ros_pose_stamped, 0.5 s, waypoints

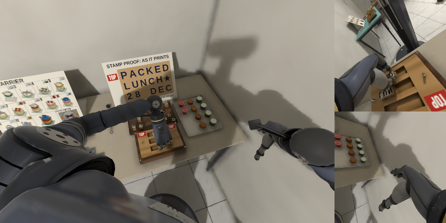R 458 -146 261, 0 0 -100, 100 0 0, 96, tips 15 -12 123, 21 106 124, 4 106 125, -13 107 122, -28 104 102. L 343 207 74, 0 -1 -100, 67 74 -1, 6, tips 15 -32 124, 16 -60 125, 6 -45 63, -10 -43 55, -22 -42 50. Base. Head 29 52. Camera 115 37 709, 53 30 -79, 49 -87 0
right_pose: {position: {x: 0.4580, y: -0.1463, z: 0.2606}, orientation: {x: -0.707, y: -0.707, z: 0.000, w: 0.000}}
right_gripper: {position: 0.0960}
right_thumb: {thumb_x: 0.0149, thumb_y: -0.0120, thumb_z: 0.1231}
right_index: {index_x: 0.0211, index_y: 0.1057, index_z: 0.1242}
right_middle: {middle_x: 0.0039, middle_y: 0.1063, middle_z: 0.1253}
right_ring: {ring_x: -0.0125, ring_y: 0.1067, ring_z: 0.1216}
right_little: {little_x: -0.0281, little_y: 0.1044, little_z: 0.1022}
left_pose: {position: {x: 0.3433, y: 0.2065, z: 0.0744}, orientation: {x: 0.360, y: 0.933, z: -0.004, w: 0.003}}
left_gripper: {position: 0.0058}
left_thumb: {thumb_x: 0.0154, thumb_y: -0.0319, thumb_z: 0.1239}
left_index: {index_x: 0.0160, index_y: -0.0601, index_z: 0.1251}
left_middle: {middle_x: 0.0061, middle_y: -0.0453, middle_z: 0.0626}
left_ring: {ring_x: -0.0104, ring_y: -0.0434, ring_z: 0.0555}
left_little: {little_x: -0.0220, little_y: -0.0417, little_z: 0.0505}
base: {forward: 0.0000, left: 0.0000, turn_left: 0.000}
head: {pan: 0.514, tilt: 0.912}

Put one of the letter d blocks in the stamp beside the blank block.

left_pose: {position: {x: 0.3433, y: 0.2064, z: 0.0772}, orientation: {x: 0.360, y: 0.933, z: -0.004, w: 0.003}}
left_gripper: {position: 0.0114}
left_thumb: {thumb_x: 0.0153, thumb_y: -0.0289, thumb_z: 0.1240}
left_index: {index_x: 0.0158, index_y: -0.0634, index_z: 0.1252}
left_middle: {middle_x: 0.0060, middle_y: -0.0453, middle_z: 0.0625}
left_ring: {ring_x: -0.0101, ring_y: -0.0428, ring_z: 0.0556}
left_little: {little_x: -0.0216, little_y: -0.0417, little_z: 0.0504}
